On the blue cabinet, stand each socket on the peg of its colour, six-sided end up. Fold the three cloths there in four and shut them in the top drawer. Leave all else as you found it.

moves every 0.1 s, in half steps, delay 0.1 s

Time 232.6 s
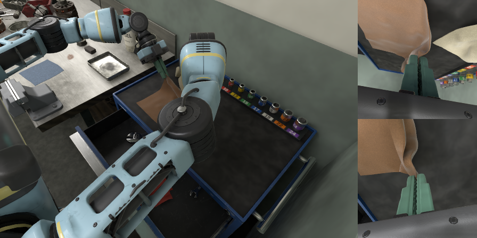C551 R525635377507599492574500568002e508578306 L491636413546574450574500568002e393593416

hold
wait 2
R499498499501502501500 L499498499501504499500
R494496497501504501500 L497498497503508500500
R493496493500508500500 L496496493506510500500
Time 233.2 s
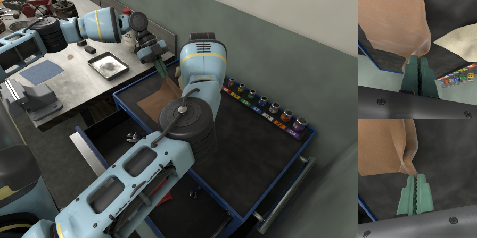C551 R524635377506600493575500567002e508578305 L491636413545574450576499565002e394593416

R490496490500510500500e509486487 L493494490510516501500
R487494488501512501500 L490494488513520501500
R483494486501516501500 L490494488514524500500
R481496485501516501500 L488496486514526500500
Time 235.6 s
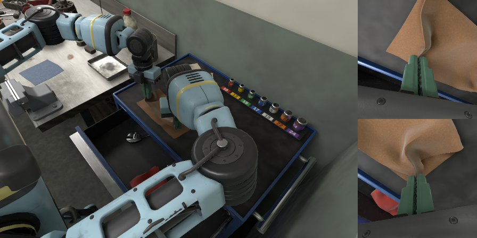C551 R504649359500600499599500511002e522577287 L473648395502599488587493451002e397585415

R490520490500510500500 L481528494516526501500
R491518492500510500500 L484524493513522501500
R496516493500508500500 L486522495510518501500
R497512494500506500500 L489518498507514501500
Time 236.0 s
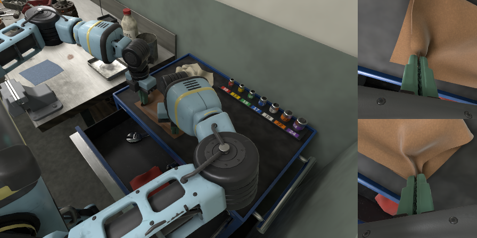C551 R502653357500600500600500505002e523579286 L469653394500600497578498438002e396585415

R498508496 L492512500506508500500
R500506497500502500500 L494506500503504500500
hold
hold
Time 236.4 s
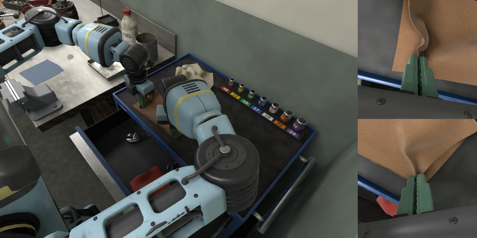C551 R501655357499600500600501502002e523580286 L468655393501600500575499433002e396586415

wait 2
R500500497 L496502502
L493502499
R501500496 L493502496
R501502496 L494502497
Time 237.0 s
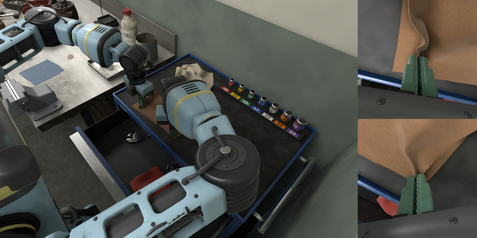C551 R501655356499600500600501502002e523580285 L467655392501600500575499433002e395586415

R498502496 L494502497
L493502499
L494502500
L497502500
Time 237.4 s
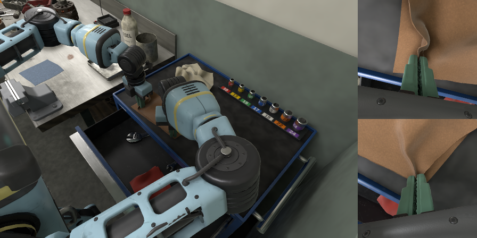C551 R500655356499600500600501502002e523580285 L467656392501600500575499433003e395586416

hold
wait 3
R503500497499500499510 L499500501501500501510
R503500497500500497508 L499500501501500501508
hold
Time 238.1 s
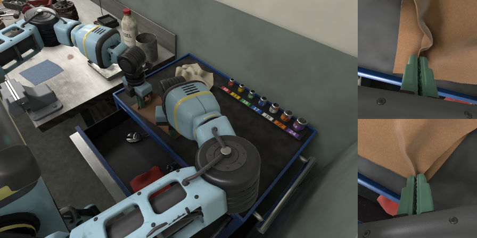C551 R501655356500600500600500502010e523580285 L466656392500600500575500433011e395586416

R499500501500500500500
hold
L500500500500500500497
hold
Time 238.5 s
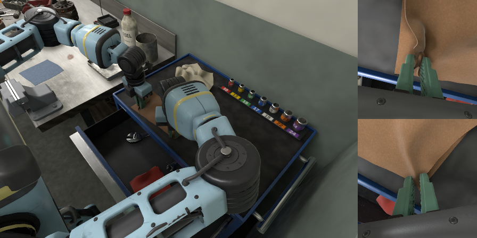C551 R501655356500600500600500502010e523580285 L466656392500600500575500433011e395586416

hold
R500500500500500500510 L500500500500500500511
Le501492499
hold
hold
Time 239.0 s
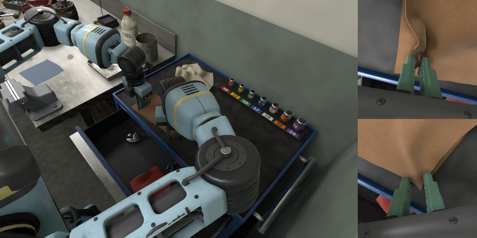C551 R501655356500600500600500502020e523580285 L466656392500600501575500433009e395585415

hold
hold
R500498500500500500510 L500498500500500500510
hold
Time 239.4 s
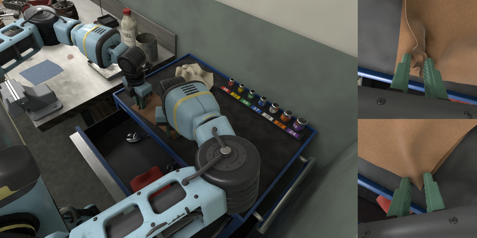C551 R501655356500600500600500502020e523580285 L466656392500600500575500433027e395585415

L500500500
hold
R500500500500500500510 L500500500500500500510
L500500500
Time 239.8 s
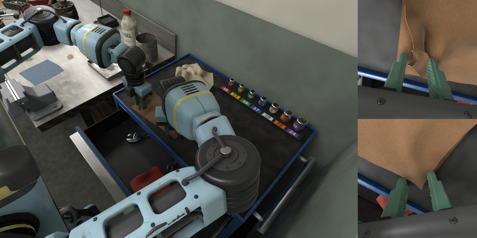C551 R501655356500600500600500502037e523580285 L466656392500600500575500433037e395585415

hold
hold
hold
R500490500 L499494501
R500478500 L499488501
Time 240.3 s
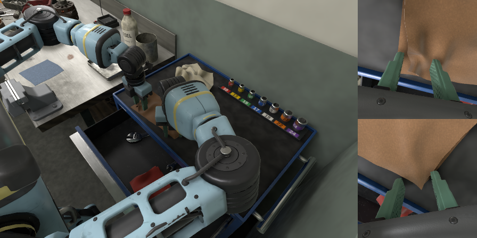C551 R501654356500600500600500502040e523579285 L466655392500600500575500433040e395585415

R500464500 L497478503
R501456499 L497472503
R506448500503500500500e501468490 L497464503
R511448500504500501500 L499462501
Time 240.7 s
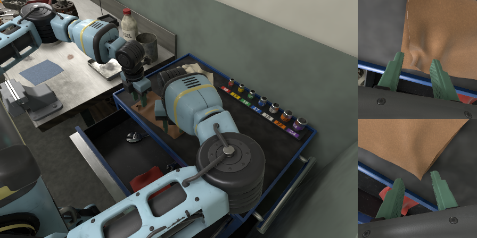C551 R501645356500600501600500502040e524574283 L466649393500600500575500433040e393582416

R524446501504500501500 L504460498500504500500
R537448499506500500500 L508460497500506500500
R551452498506500500500 L512462493499506501500
R564456497506500500500 L517462491499506501500
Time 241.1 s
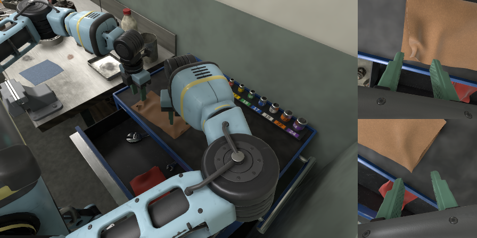C551 R509633355500600505600500502040e525570278 L467640392500600500572500431040e394579415

R575460496506500500500 L524462489500506500500
R581466496e506490476 L525464488500506500500e524476487
R578474496504500501500e505492483 L526470486500506500500
R569482496 L522476488
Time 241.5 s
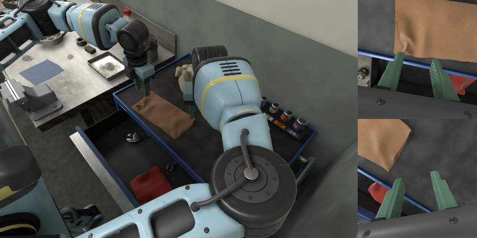C551 R524626355500600508600500502040e527569274 L472633390500600500569500428040e398575413

R554490495503500500500 L517484491500504500500
R537494499 L513488495
R518498501501500499500 L507494496
hold
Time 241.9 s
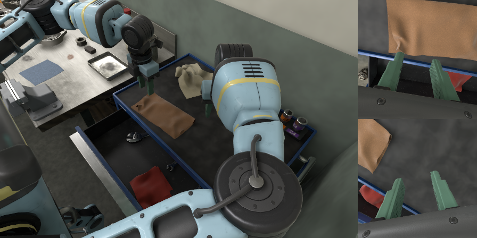C551 R534624354499600510600501502040e528569272 L476630388500600500568500426040e402573411

R500500500
hold
L500502500
L507508498
L517516497500498500500
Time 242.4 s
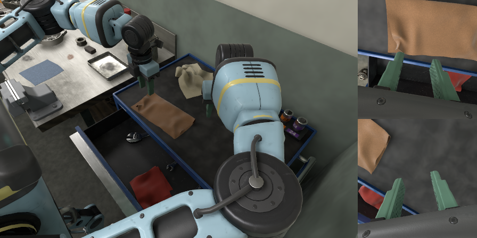C551 R534624354500600510600500502040e528569272 L476630388500600500568500426040e403573411

L528526493500494500500
L535534489500492500500
L539546487500492500500
L539556490501492499500
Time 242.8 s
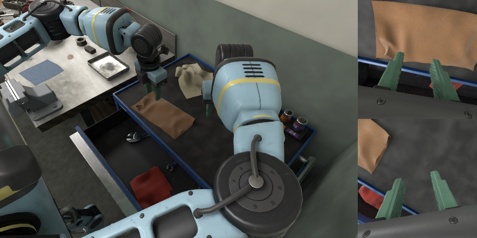C551 R534624354500600510600500502040e528569272 L482637386500600500571500429040e408576408

L532560492501490499500
L522560494500490500500e522528485
L513558495e515524490
L507550498
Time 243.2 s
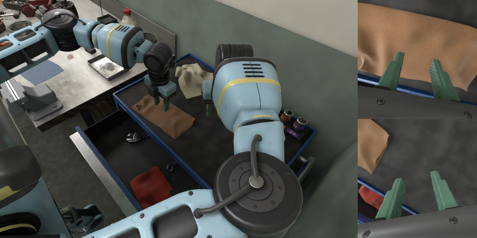C551 R534624354500599510600500502040e528569272 L489651384499600500575500434040e415584404

L504538498
L501524499
L500512500
L500504500
